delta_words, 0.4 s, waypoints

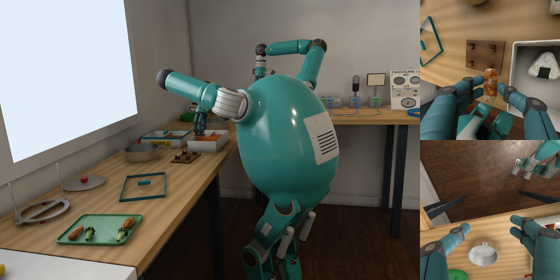R 269 263 1977, -7 100 4, -44 0 -90, 70, tips 0 -44 146, 12 43 147, -12 43 147. L -78 399 1644, -18 89 -41, 28 45 85, 20, tips 0 19 145, 12 -17 147, -12 -17 146. Base. Camera 507, -2 26 97, 100 7 0

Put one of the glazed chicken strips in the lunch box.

R down 1 tipaway 0 open 1t500500500i500500500m500500500 L right 50 down 4 away 48 tipnear 2 cw 5 tipright 2 close 15t500495499i500504500m500503500 B500500500
